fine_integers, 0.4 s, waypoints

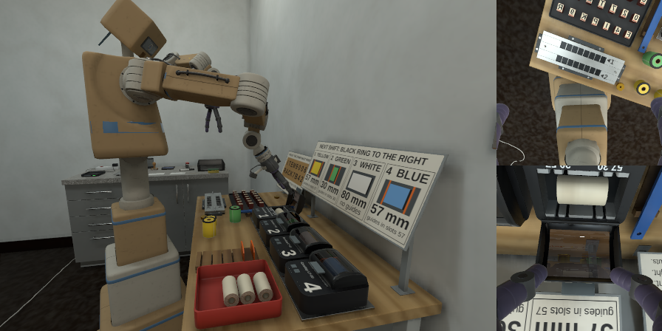R 486 -357 138, 53 -21 -82, 37 93 0, 58, tips 0 -38 146, 0 37 147. L 347 -4 363, 0 0 -100, 0 -100 0, 126, tips 0 75 146, 0 -74 147. Base. Camera -91 -974 367, 54 83 -16, 84 -55 -1
48609,-35694,13826,4854,24904,-1495,5785,0,-3775,14615,0,3671,14685,34663,-378,36343,-31403,2,19,12610,0,7455,14602,0,-7402,14656,0,0,0

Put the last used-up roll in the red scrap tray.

46350,-34700,7371,5253,26799,-1059,5941,0,-3788,14621,0,3760,14691,34709,-409,36322,-31404,0,27,12610,0,7455,14602,0,-7402,14656,10,18,1
